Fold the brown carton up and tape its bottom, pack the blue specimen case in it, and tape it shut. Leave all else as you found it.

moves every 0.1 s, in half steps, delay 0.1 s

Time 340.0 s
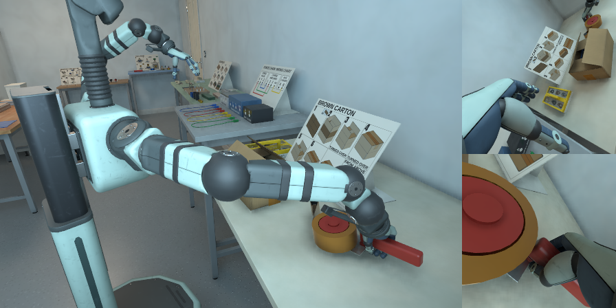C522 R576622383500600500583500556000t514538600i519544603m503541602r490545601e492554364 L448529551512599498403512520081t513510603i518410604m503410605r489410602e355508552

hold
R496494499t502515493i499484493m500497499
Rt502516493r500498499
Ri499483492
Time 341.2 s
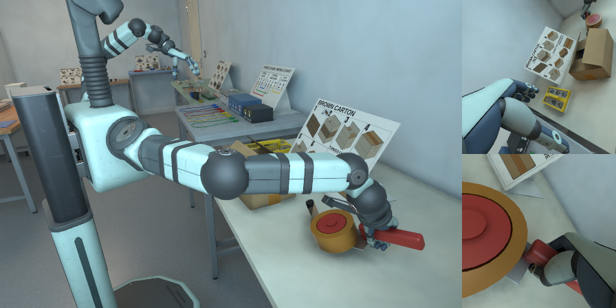C522 R576614382500600500583500556000t513537601i517544604m504539602r490541600e491553364 L448529551512599498403512520081t513510603i518410604m503410605r489410602e355508552

R496400499
R496400502500500500500
R496400502t503517492i499482491m500497498
R495400503
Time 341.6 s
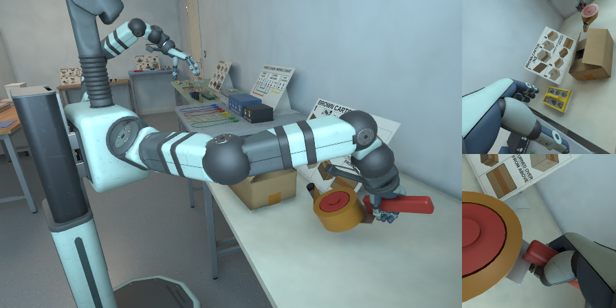C522 R576593382501600500583499556000t512537601i517544604m503539602r491541600e492547366 L448529551512599498403512520081t513510603i518410604m503410605r489410602e355508552

R493402505502500501500
R490404515504502495500
R485408532508502488500
R479418551513502482500
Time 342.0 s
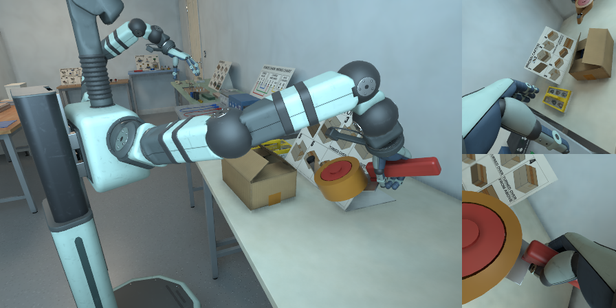C522 R576573385504600502583495556000t512537601i518543604m503538602r491541600e494536371 L448529552512599498403512520081t513510603i518410604m503410605r489410602e355508552

R476422567518502476500
R474424575519504472500
R475424579521504470500
R475424579522502472500
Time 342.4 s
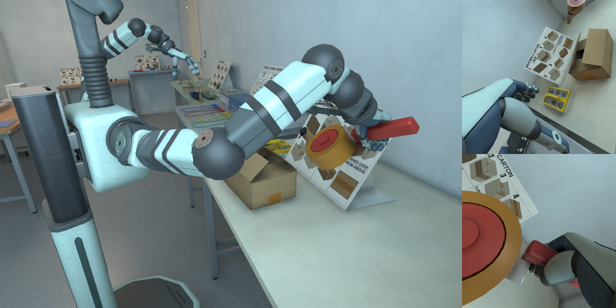C522 R573557400524596513581472552000t512537601i518543604m503538602r491541600e489542362 L448529551512599498403512520081t513510603i518410604m503410605r489410602e355508552

R475424579522502472500
R475432579519502472500
R476442585518502473500t504517493i498481491m501498499
R476458588517502478500
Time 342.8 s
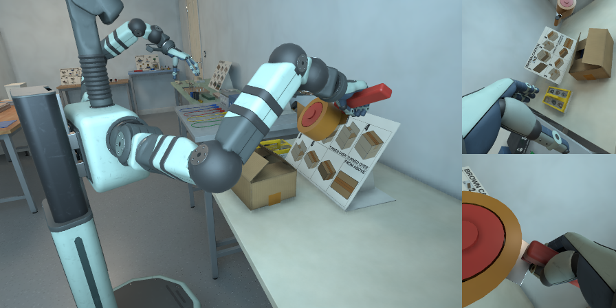C522 R570542418546585525573448544000t512537601i518543604m503538602r491541600e487547360 L448529551512599498403512520081t513510603i518410604m503410605r489410602e355508552

R477476592516502482500
R478486595513500485500
R476492596510500485500e517482520
R476492596510500485500
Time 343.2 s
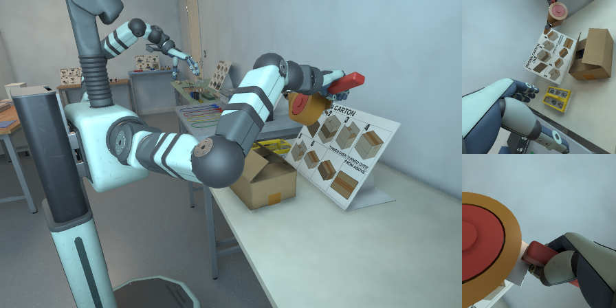C522 R566537438558575532565434538000t512536602i518543605m504538602r491541600e488546361 L448529551512599498403512520081t513510603i518410604m503410605r489410602e355508552

R478494598510500485500
R476490596512502484500
R478492595510502485500
R478492595510500485500
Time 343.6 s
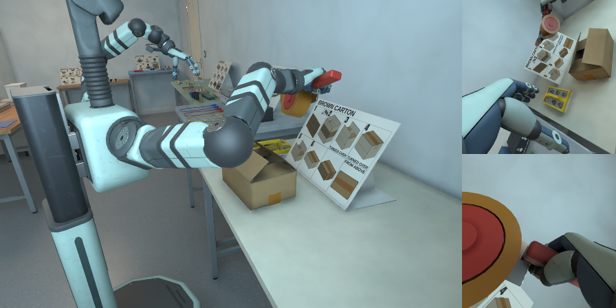C522 R563536459567565536556424532000t512536602i518543605m504538602r491541600e493540368 L448529552512599498403512520081t513510603i518410604m503410605r489410602e355508552

R479492596510500485500
R478492598510500485500i498481489
R479492596510500485500
R478492585512500486500
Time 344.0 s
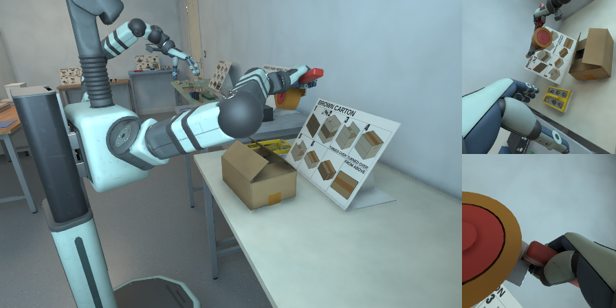C522 R559534481574554539547416527000t512536602i518542604m504538602r491541600e498531382 L448529552512599498403512520081t513510603i518410604m503410605r489410602e355508552

R484494563509502489500
R488496538505500494500
R494494513
hold
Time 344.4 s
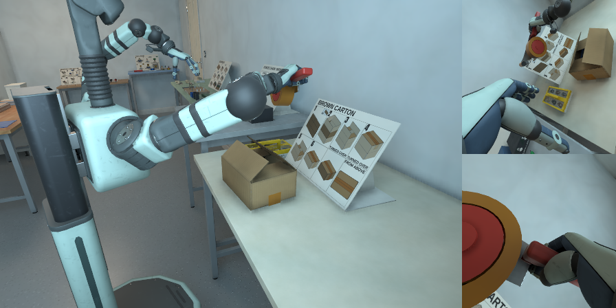C522 R557533493578547541541412523000t512536602i518542604m504538602r491541600e502526394 L448529552512599498403512520081t513510603i518410604m503410605r489410602e355508552

hold
hold
hold
R498498499503500503500
hold
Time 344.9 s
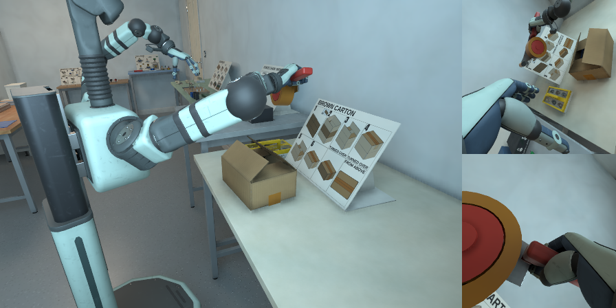C522 R557533493578547542541412523000t512536602i518542604m504538602r491541600e502526395 L448529552512599498403512520081t513510603i518410604m503410605r489410602e355508552

R498498496
Rt505518492i498482490
hold
hold
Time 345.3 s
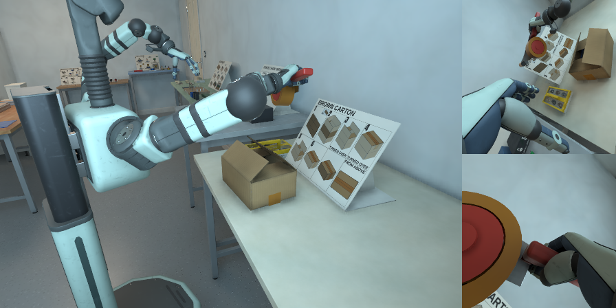C522 R557534493578547542541412522000t512536602i518542604m504538602r491541600e502526394 L448529552512599498403512520081t513510603i518410604m503410605r489410602e355508552

R497498500501500498500t506516493i499489495
Rt519522491i500511503m500506504r499506502
R497498497t531530484i503543501m498543509r497524505
R497496497502500501500t535537474i505568484m499574496r495555500
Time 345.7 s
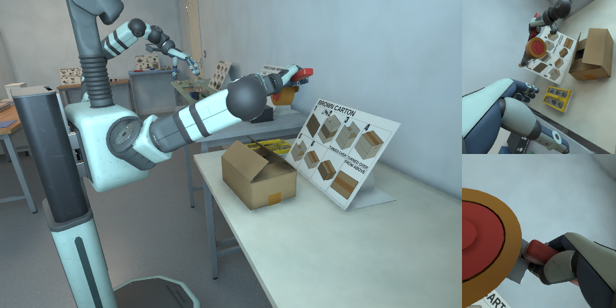C522 R557534493578547541541411523000t520540602i519550606m504542605r490544601e502526395 L448529552512599498403512520081t513510603i518410604m503410605r489410602e355508552

Rt523538467i504561476m500574484r494568484
Rt505533468i502537477m502551475r496549482
Rt494528473i500515487m501524482r500529479
R497496497t489523482i499499501m501508493r501511490
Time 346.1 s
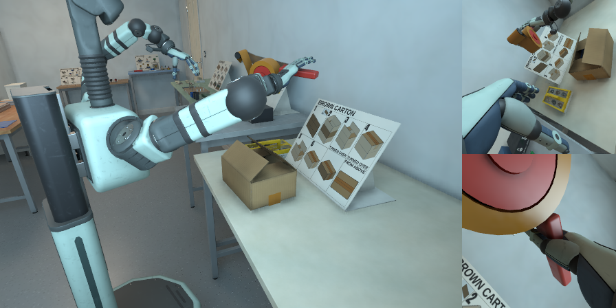C522 R557534493578546541540411523040t563567575i523616585m503623592r484613590e502526395 L448529552512599498403512520081t513510603i518410604m503410605r489410602e355508552

Rt488510497i498467517m500482512r502497502
Rt484499508i496428506m500432515r503455518
Rt476489515i496422471m501410483r505418499
Rt469485513i497441457m501430452r505422464
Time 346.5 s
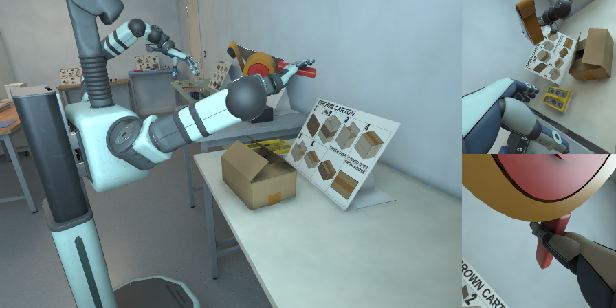C522 R557534493578546542540411523000t559568576i520576599m503584606r487594599e502526394 L448529552512599498403512520081t513510603i518410604m503410605r489410602e355508552

Rt474491507m501470452r502455451
Rt480499500i500496476m500496475r500489464
Rt487503497i500502479m500503482r500500484
Rt491505494i500506480m500504485r501502483
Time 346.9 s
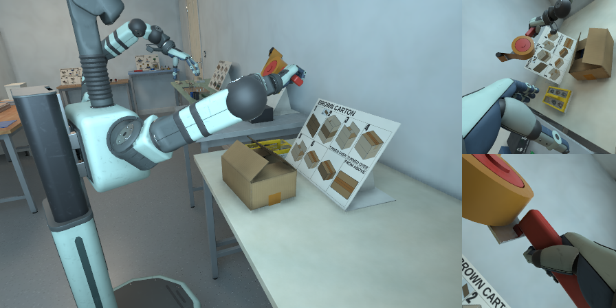C522 R557534493578547541540412523000t532549591i517531570m504530568r491529566e502526395 L448529552512599498403512520081t513510603i518410604m503410605r489410602e355508552

Rt495506494i500508479m500507482r501503482
Rt498506493m500509483r501504481
R498496499t499507493m501509481r501506480
R498492499t499509492i501509479m501511482r500509479
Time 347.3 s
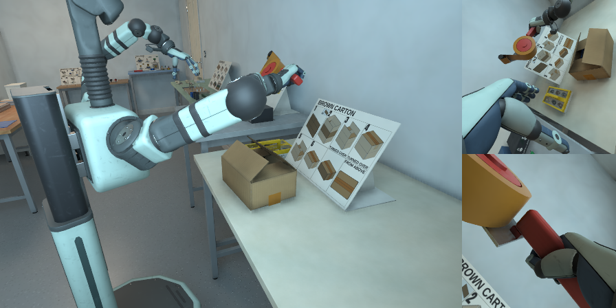C522 R557534493578547541540412523000t528548588i516530568m504529566r492528564e502526395 L448529552512599498403512520081t513510603i518410604m503410605r489410602e355508552

Rt499510492m501510480r500510478
R497494497t499510492i502509479m500511481
Rt499511492r500509479
Rt499511492i502509480m500511481r500510480
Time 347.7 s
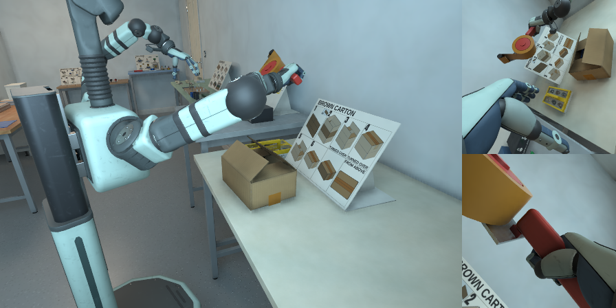C522 R557533493578547541540412523000t529551584i516528565m505527564r492525561e501526395 L448529552512599498403512520081t513510603i518410604m503410605r489410602e355508552

Rt499510493
R497494482500496494500t499510493i501509481r500510480 L511506488
R498492460495492485500 L527516473502500501500
R500488433490488472500t499510494i501509480m500511481 L548526454502502504500
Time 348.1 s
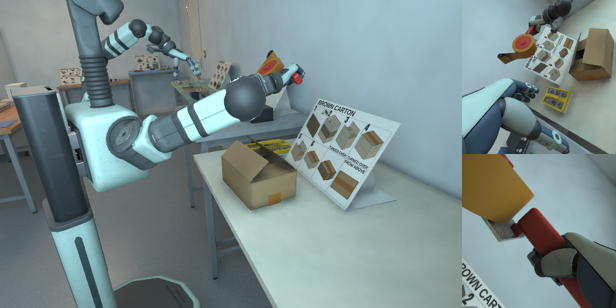C522 R557533491579544542536411526000t530553583i516528565m505527564r493525561e501526393 L450530551512599497403512520081t513510603i518410604m503410605r489410602e356508552

R499484414486482464500t499509495r500510479 L566532441502502504500
R498482402485480457500t499509496 L574540434502500504500
R499482398484480454500 L575542433500500503500
R499484401483478456500t499510496 L574542434500502503500
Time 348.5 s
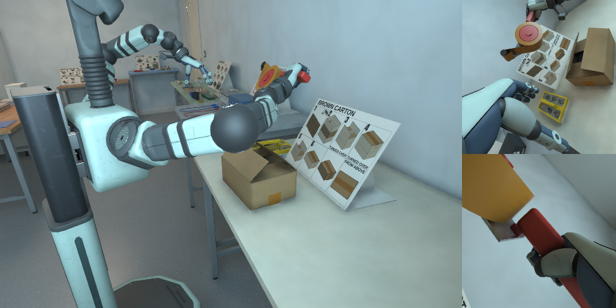C522 R557530473584527547507409541000t530552585i516528565m505527564r493524561e496535374 L464538538508600499402508521081t513510603i518410604m503410605r489410602e366505551

R498484402483478456500r500510478 L572540436500502503500e587494486
R498484402482478454500t499511495 L572542436500502506500
R498484402480478456500t499512494i501509479e464578468 L574542437
R499486401480478459500t499513493e470552479 L574542437500502503500
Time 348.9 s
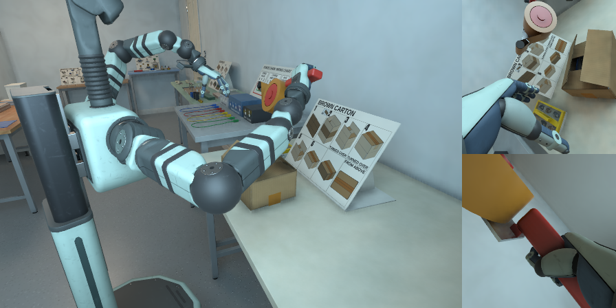C522 R558526453581506558469420552000t531550588i516528565m505527564r493524561e487557359 L481548524504600499403504522081t513510603i518410604m503410605r489410602e385503547

R499486401480480459500t499514492e479528487 L574542437502502504500
R497486409478482459500t498515491r499511477 L571544437502500504500
R495492421471484464500t498516490 L568548435500500503500
R489498440465488470500m499511480 L555556434
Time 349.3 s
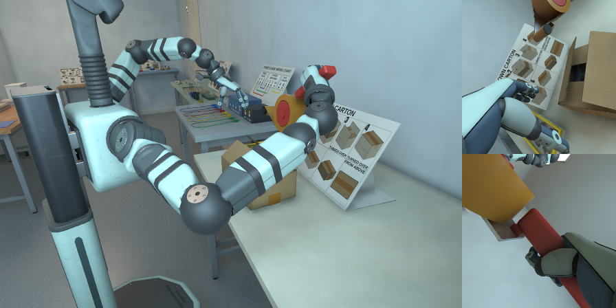C522 R558524433572493569440445558000t532550589i516528565m505526564r493523561e481565356 L498557510500600500403500523081t513510603i518410604m503410605r489410602e404504538

R482502457460494476500t498516489 L543564436500500500500
R480502477466498484500 L525552453
R485500490480498493500 L510532471
R490502496487500497500t497516488 L505520483
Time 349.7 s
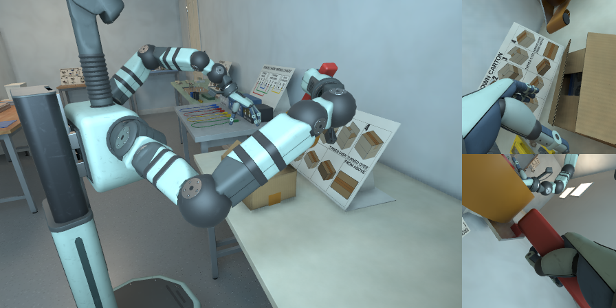C522 R555526424569499573430473566000t532551589i516528565m505526563r493523561e481560355 L507569498500600500403500523081t513510603i518410604m503410605r489410602e417508530

R491504495489502498500i501509478 L503518487
R494504495489500498500 L502518486
R494506495490498496500 L503518484
R493508496491500498500r500511477 L503518484e518518492
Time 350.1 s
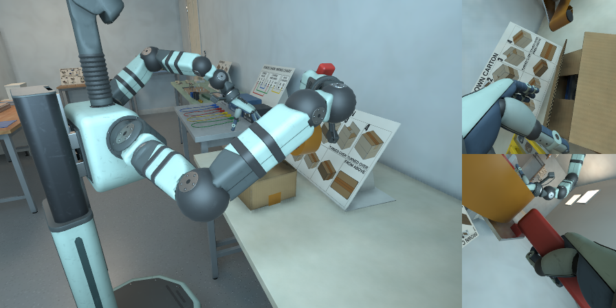C522 R555527423569503573429481568000t531551587i516527565m505526563r493523561e481557354 L508574494500600500403500523081t513510603i518410604m503410605r489410602e420510529

R490506496489500498500e485472490 L503520487
R488530505486500495500e476472484 L503532487
R482564514480500493500t497515489i500509478e469474481 L503546484
R481588521483500493500e469482484 L501554487
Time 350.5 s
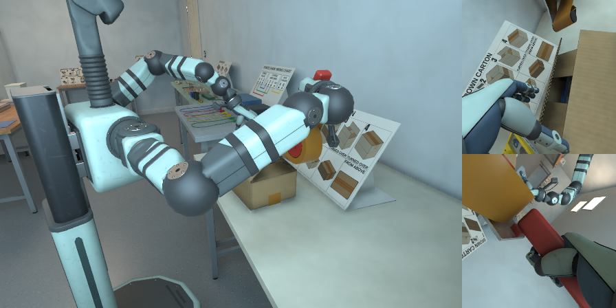C522 R553533423569508572429491569000t531551587i516527565m505526563r493523561e477553352 L510580491500600500403500523081t513510603i518410604m503410605r489410602e424514528

R484596524487500494500e475484486 L498552496
R486584522490500496500e483478493 L497550500
R487558515493500499500e491480498 L496550502
R491530508i501509478e503492503 L494546500i500502501
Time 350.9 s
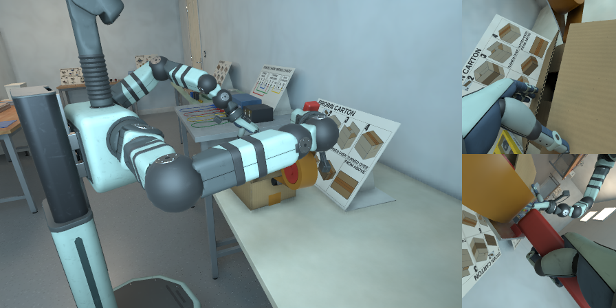C522 R550552428570511571428501570000t531552587i516527565m505526563r493523561e471548348 L510591490500600500403500523081t513511603i518409604m503410605r489410602e427519528

Re502496501 L494536500
R499498502t497514490 L496526502
L496518502
Rt497514491
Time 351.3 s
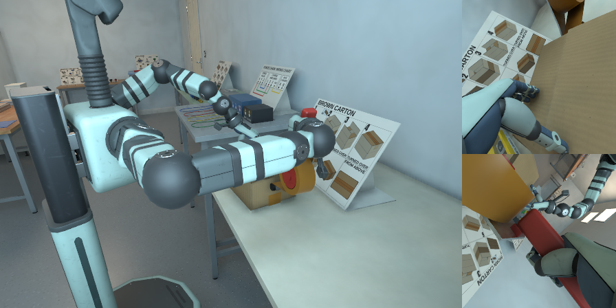C522 R550554428569512571428501570000t531552586i516527565m505526563r493523561e471547348 L510595490501600500403501523081t511511603i518411604m504411605r489410602e429522529

hold
hold
R497496500497500500500m500512481 Lt502499501
R496496505r499511476 L493514502
R491498513 L493518502t503499501m499499501
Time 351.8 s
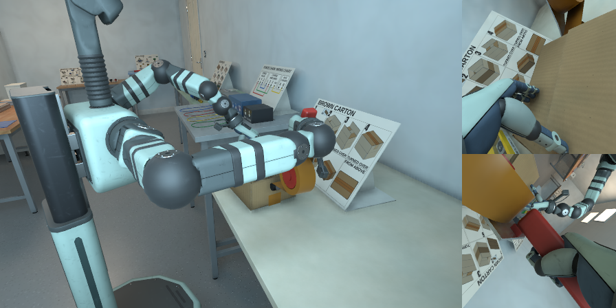C522 R550554428569512571428502570000t531552587i516527565m505526563r493523561e471547349 L511596490502600500403501523081t511511603i518411604m504411605r489410602e429522529

R489496522 L496520502
R485496526 Lm499499501
R486498528t497514491
R489500525 Lt504498501m499498501
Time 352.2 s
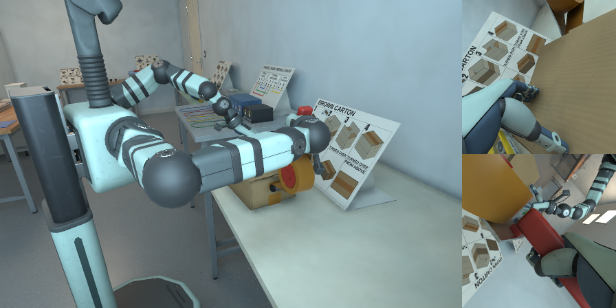C522 R548554432570512571428504570000t530550588i516527565m505526563r493523560e471546349 L511596490502600500403502523081t512511603i518411604m504411605r489410602e429523529

R491498522 L493518502
R491498519t498515491 Lm499497501
R494496516r500511477
R495496512 Lm499497501
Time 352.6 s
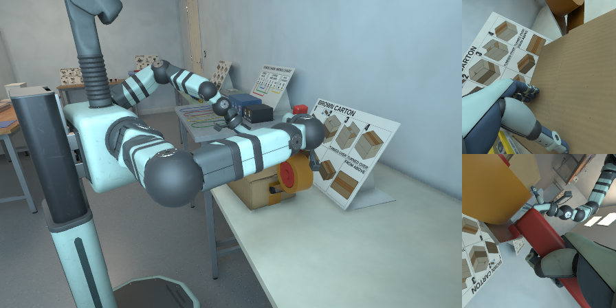C522 R547554435569513571428506569000t530549588i516526565m505526564r492523561e472546349 L511596490503600500403503523081t512511603i518411604m503411605r489410602e429523529

Lt504498501m499497501
hold
Lt505498501m499496501
R499494504
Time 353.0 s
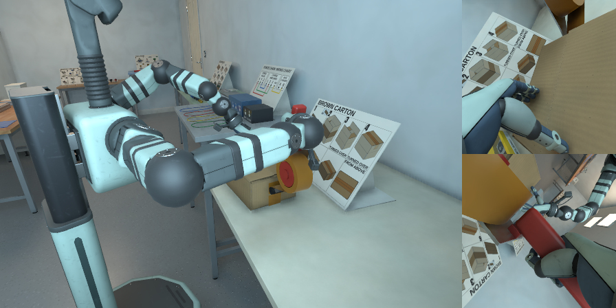C522 R546554436569513571428506569000t530549589i516526565m505526564r493523561e472546349 L510596490503600500403503523081t512511603i518411604m503411605r489410602e428523529

R500492500t498515490 Lm499496500
R501484498i502510479
R502476501
R499470504t498515490
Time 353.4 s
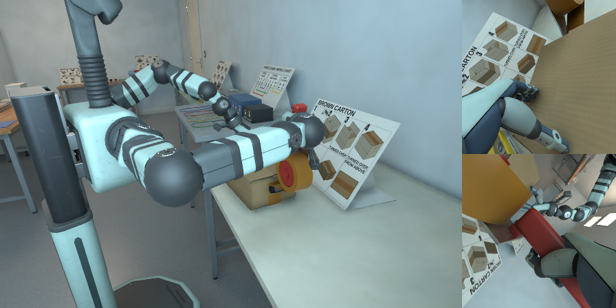C522 R546553435569513571428506569000t530549588i516526565m505526563r493523561e472546349 L510596490503600500403503523081t513510603i518411604m504411606r489410602e428523529

R499468504
R499468504
R499468504
R500468503t498514491r500512477 Lm498496500
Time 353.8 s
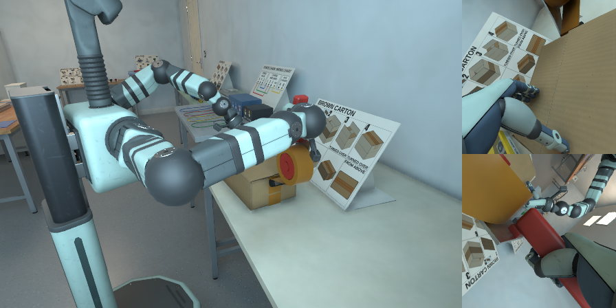C522 R547547435569513571428505569000t530549588i516526565m505526564r493523561e472546349 L510596490503600500403503523081t513510603i518411604m504411605r489410602e428523529

R501468498i501511480
R502468501
R500470503r500512477 L496518502500500506500
R499478504t498512493 Lt503499500
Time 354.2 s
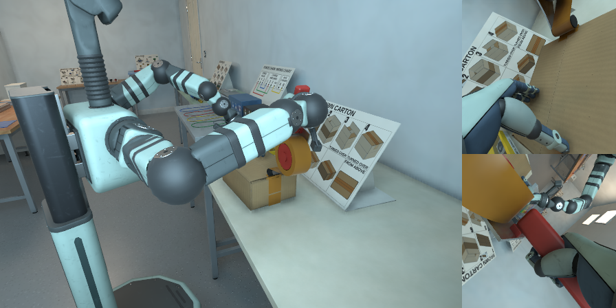C522 R547541435569513571428504569000t531551587i516527565m505526563r493522560e473546350 L510596490503600500403503523081t513510603i518411604m503410605r489410602e428523529

R498496506503502503500
R496512507
R496518505
R497518503
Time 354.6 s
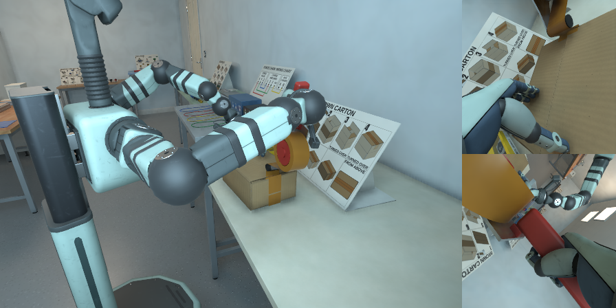C522 R546540436570512571429501570000t531550588i516527565m505526563r493522560e473546350 L510596490503600500403503524081t513510603i518411604m503410605r489410602e428523529

R499514504 Lt502499501m499496500
R499508504t497512493
hold
R497500500497498500500 Lt502498500
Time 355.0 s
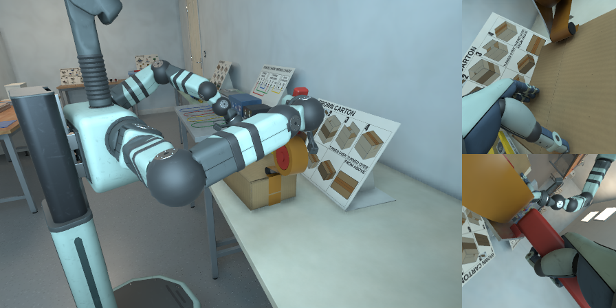C522 R546543436570512571429501570000t531550588i516527565m505526563r493522560e473547349 L510596490503600500403503523081t513511603i518411604m503411605r489410602e429523529

hold
R500500500
R502502501r499512478
R502504501m499512481 Lt502497501
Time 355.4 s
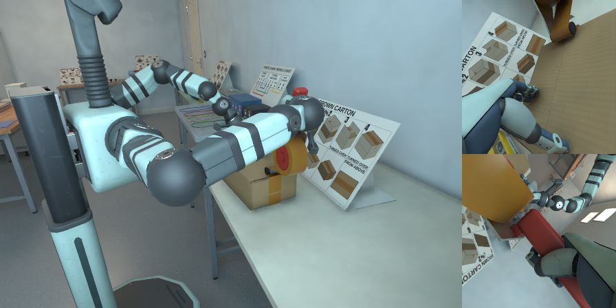C522 R546543436569512571428502570000t531550588i516527565m505526563r493522560e473547350 L510596490503600500403502523081t513511603i518411604m503410605r489410602e429523529

R503508503 Lt502497501
R503510503 Lt502496501
R503510503498502499500i501510480 Lt502495501
hold
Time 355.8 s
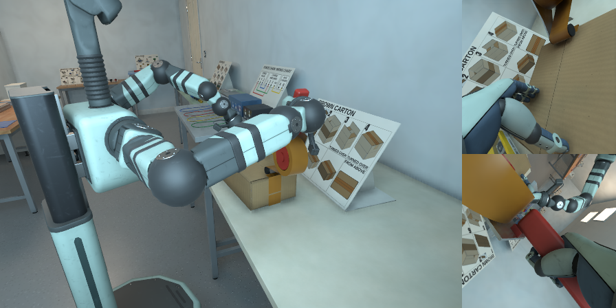C522 R547544436569512571428501569000t531551588i516527565m504526563r493522560e473547350 L510596490503600500403502523081t513510603i518411604m503410605r489410602e429523529

L499518502t503495501
Lt503495501
Lt503496501
Lt502498500m499498501
R502506504i501510481
R495506514m500512481 Lm499499501
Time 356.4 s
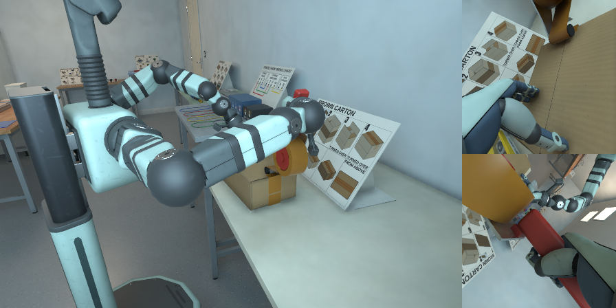C522 R546544436569512571428501570000t531551588i516527565m504526563r493522560e473547350 L510596490502600500403502523081t513509603i518411604m503409605r489410602e429523529

R490506529
R485508538
R483508541497500500500r499512479
R483506541
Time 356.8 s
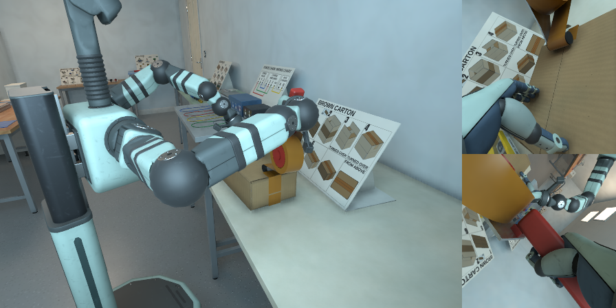C522 R544544441570512571429501570000t530551588i516527565m504526563r493522560e474547350 L510596490503600500403502523081t513509603i518411604m503410605r489410602e429523529

R484506539
R484506539
R481506539t498511493
R485506535m500512482
